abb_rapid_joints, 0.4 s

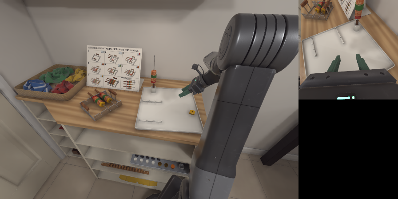R joints -23 30 78 45 70 85, 492 293 232, -14 66 -74, 98 22 1, 51. Torso joints 380. Base. Head 40 39. Camera -102 56 673, 60 49 -63, 64 -77 0
MoveAbsJ [-22.9,29.6,78.2,44.8,69.7,84.8], vmax, fine, tool0;
g_MoveTo 50.6;
Set_torso [380.0];
Set_base [0.0,0.0,0.0];
Set_head [39.6,39.0];

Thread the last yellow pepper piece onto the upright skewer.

MoveAbsJ [-14.4,29.7,84.1,44.5,72.2,73.6], vmax, fine, tool0;
g_MoveTo 41.9;
Set_head [39.5,39.0];
